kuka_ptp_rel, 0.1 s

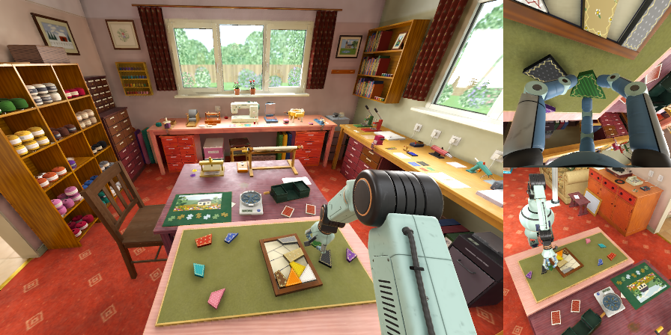R joints 14 45 96 5 16 -15, 588 -153 82, 31 -8 -95, 95 -4 32, 35, tips 0 -25 147, 21 13 147, -23 13 147. Torso joints 317. Base. Head -6 30. Camera 59 201 794, 86 -9 -50, -10 -99 0

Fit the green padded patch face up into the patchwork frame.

PTP_REL {A1 -0.38, A2 -0.30, A3 0.49, A4 -1.08, A5 -0.16, A6 -2.86}
GRIP(20.9)
